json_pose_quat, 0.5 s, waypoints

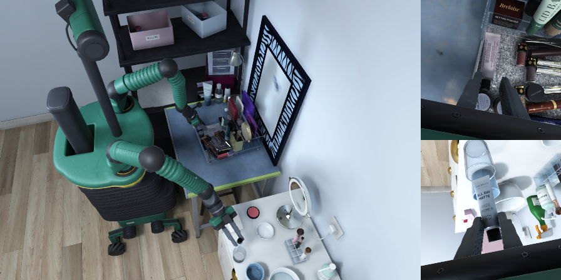R 504 -616 180, 40 -72 -57, 88 47 2, 27. L 509 190 2, 49 6 -87, 12 -99 0, 31. Base. Camera 302 -1029 1479, 12 59 -80, 98 -20 0
{"right": {"position": [0.504, -0.616, 0.180], "rotation": [0.402, 0.457, 0.758, -0.232], "gripper": 0.027}, "left": {"position": [0.509, 0.190, 0.002], "rotation": [0.017, -0.965, -0.057, -0.257], "gripper": 0.031}, "base": [0.000, 0.000, 0.000]}

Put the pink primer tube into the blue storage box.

{"right": {"position": [0.512, -0.632, 0.123], "rotation": [0.409, 0.456, 0.757, -0.228], "gripper": 0.021}, "left": {"position": [0.510, 0.188, -0.009]}}
